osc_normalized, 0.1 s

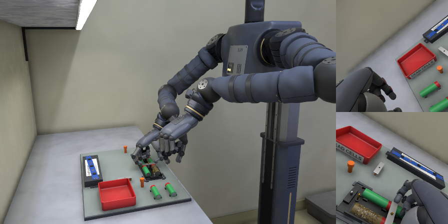R 472 -30 29, 0 18 -98, 100 -1 0, 28, tips 16 17 107, 16 77 108, 6 43 68, -9 40 60, -21 39 55. L 463 225 154, 0 0 -100, -100 1 0, 7, tips 15 -31 124, 16 -62 125, 6 -43 74, -10 -40 66, -21 -39 60. Base. Camera 716 955 477, -30 -92 -23, -95 31 -1

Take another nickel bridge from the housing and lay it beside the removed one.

[0.000, 0.000, 0.013, 0.000, 0.000, 0.000, 0.74, 0.000, 0.000, 0.000, 0.000, 0.000, 0.000, 0.000, 0.000, 0.000, 0.000, 0.000, 0.000, 0.000, 0.000, 0.000, 0.000, 0.000, 0.000, 0.000, 0.000, 0.000, 0.85, 0.000, 0.000, 0.000, 0.000, 0.000, 0.000, 0.000, 0.000, 0.000, 0.000, 0.000, 0.000, 0.000, 0.000, 0.000, 0.000, 0.000, 0.000]
